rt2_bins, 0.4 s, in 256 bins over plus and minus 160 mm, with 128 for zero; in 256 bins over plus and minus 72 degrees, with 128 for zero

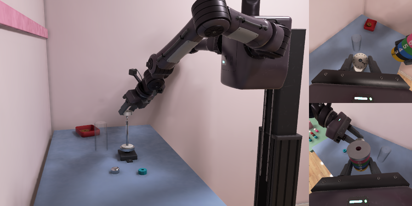R 476 -117 226, 50 65 -58, 79 -61 0, 47. L 551 -21 199, 48 -55 -68, -76 -65 0, 46. Base. Camera 577 1167 452, -12 -98 -18, -99 12 1

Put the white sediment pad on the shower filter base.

0 128 128 128 128 128 128 168 128 128 99 128 128 128 170 128 128 128
